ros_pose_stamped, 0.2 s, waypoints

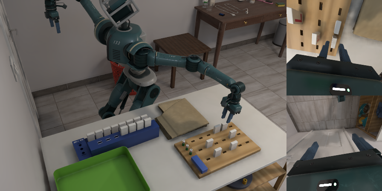R 381 -293 417, 0 0 -100, 0 100 0, 110. L -188 740 105, 13 -2 -99, -14 -99 0, 32. Base. Camera 842 1407 1141, -45 -65 -61, -83 56 0
right_pose: {position: {x: 0.3809, y: -0.2931, z: 0.4173}, orientation: {x: 0.000, y: 1.000, z: 0.000, w: 0.000}}
right_gripper: {position: 0.1100}
left_pose: {position: {x: -0.1883, y: 0.7403, z: 0.1053}, orientation: {x: 0.995, y: -0.071, z: 0.068, w: 0.004}}
left_gripper: {position: 0.0320}
base: {forward: 0.0000, left: 0.0000, turn_left: 0.000}

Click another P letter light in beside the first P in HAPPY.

right_pose: {position: {x: 0.3809, y: -0.2932, z: 0.4171}, orientation: {x: 0.000, y: 1.000, z: 0.000, w: 0.000}}
left_pose: {position: {x: -0.1878, y: 0.7408, z: 0.1000}, orientation: {x: 0.995, y: -0.071, z: 0.066, w: 0.004}}
base: {forward: -0.0001, left: 0.0000, turn_left: 0.000}
